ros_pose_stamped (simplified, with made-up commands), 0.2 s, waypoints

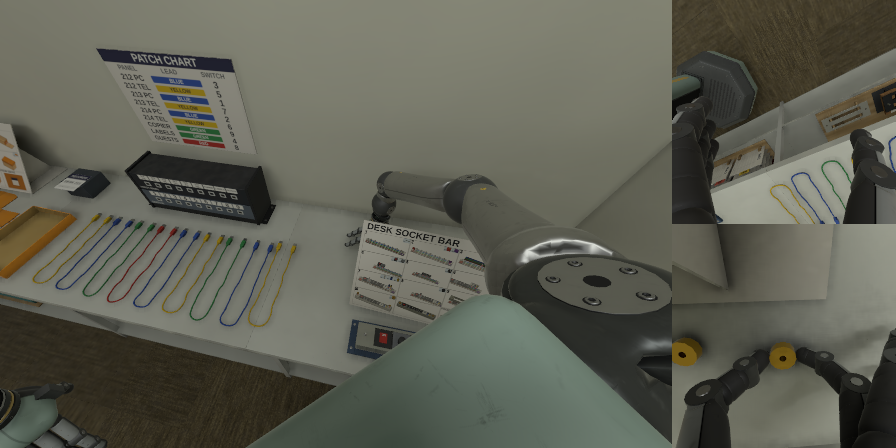R 550 -453 19, 2 3 -100, 67 75 3, 25, tips 0 -23 145, 23 99 133, 0 19 147, -23 99 132. L 401 382 211, -1 -1 -100, 96 26 -1, 126, tips 0 76 145, 23 -74 147, 0 -74 147, -23 -74 147. Base. Head -30 50. Camera 121 -38 838, 56 -32 -77, -50 -87 0
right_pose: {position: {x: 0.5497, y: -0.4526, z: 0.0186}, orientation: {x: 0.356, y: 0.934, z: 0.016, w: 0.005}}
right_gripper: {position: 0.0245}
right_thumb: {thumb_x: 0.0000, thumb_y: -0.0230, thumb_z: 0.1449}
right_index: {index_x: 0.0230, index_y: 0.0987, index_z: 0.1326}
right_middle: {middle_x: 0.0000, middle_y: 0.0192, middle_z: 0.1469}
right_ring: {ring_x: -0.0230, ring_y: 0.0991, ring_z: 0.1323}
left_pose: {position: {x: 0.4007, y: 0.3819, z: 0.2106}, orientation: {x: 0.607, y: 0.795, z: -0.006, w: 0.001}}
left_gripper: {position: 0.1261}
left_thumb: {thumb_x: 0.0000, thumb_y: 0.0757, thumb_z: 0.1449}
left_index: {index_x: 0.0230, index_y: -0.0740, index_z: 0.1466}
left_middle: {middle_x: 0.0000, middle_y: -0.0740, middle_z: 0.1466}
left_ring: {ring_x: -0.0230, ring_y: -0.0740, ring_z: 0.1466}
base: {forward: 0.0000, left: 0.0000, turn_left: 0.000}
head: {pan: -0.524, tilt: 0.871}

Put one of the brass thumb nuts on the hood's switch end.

right_pose: {position: {x: 0.5501, y: -0.4521, z: 0.0177}, orientation: {x: 0.356, y: 0.934, z: 0.016, w: 0.006}}
right_gripper: {position: 0.0074}
right_thumb: {thumb_x: 0.0000, thumb_y: -0.0201, thumb_z: 0.1449}
right_index: {index_x: 0.0230, index_y: 0.1033, index_z: 0.1284}
right_middle: {middle_x: 0.0000, middle_y: 0.0149, middle_z: 0.1468}
right_ring: {ring_x: -0.0230, ring_y: 0.1022, ring_z: 0.1294}
left_pose: {position: {x: 0.4009, y: 0.3821, z: 0.2104}, orientation: {x: 0.607, y: 0.795, z: -0.006, w: 0.000}}
left_index: {index_x: 0.0230, index_y: -0.0741, index_z: 0.1465}
left_middle: {middle_x: 0.0000, middle_y: -0.0741, middle_z: 0.1465}
left_ring: {ring_x: -0.0230, ring_y: -0.0741, ring_z: 0.1465}
base: {forward: -0.0001, left: -0.0001, turn_left: 0.000}
